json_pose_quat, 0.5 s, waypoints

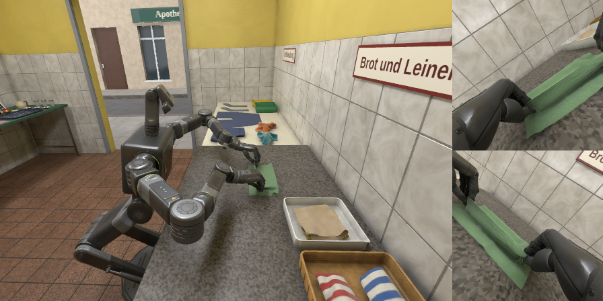R 534 -113 33, 43 19 -88, 85 23 47, 0, tips 13 47 123, 21 52 126, 3 53 126, -13 47 121, -28 49 109. L 561 122 32, 42 -23 -88, -86 22 -46, 0, tips 14 -45 124, 22 -51 126, 3 -48 125, -12 -46 122, -28 -49 110. Base. Camera 378 -970 604, 2 91 -41, 100 -3 -3
{"right": {"position": [0.534, -0.113, 0.033], "rotation": [0.121, 0.583, 0.775, 0.211], "gripper": 0.000, "thumb": [0.013, 0.047, 0.123], "index": [0.021, 0.052, 0.126], "middle": [0.003, 0.053, 0.126], "ring": [-0.013, 0.047, 0.121], "little": [-0.028, 0.049, 0.109]}, "left": {"position": [0.561, 0.122, 0.032], "rotation": [0.101, -0.584, 0.774, -0.223], "gripper": 0.000, "thumb": [0.014, -0.045, 0.124], "index": [0.022, -0.051, 0.126], "middle": [0.003, -0.048, 0.125], "ring": [-0.012, -0.046, 0.122], "little": [-0.028, -0.049, 0.110]}, "base": [0.000, 0.000, 0.000]}

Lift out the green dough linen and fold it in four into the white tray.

{"right": {"position": [0.516, -0.115, 0.028], "rotation": [0.131, 0.588, 0.767, 0.221], "thumb": [0.020, 0.078, 0.105], "index": [0.019, 0.031, 0.116], "middle": [0.005, 0.042, 0.120]}, "left": {"position": [0.544, 0.124, 0.027], "rotation": [0.110, -0.588, 0.767, -0.233], "thumb": [0.019, -0.077, 0.105], "index": [0.018, -0.029, 0.115], "middle": [0.005, -0.039, 0.120]}}
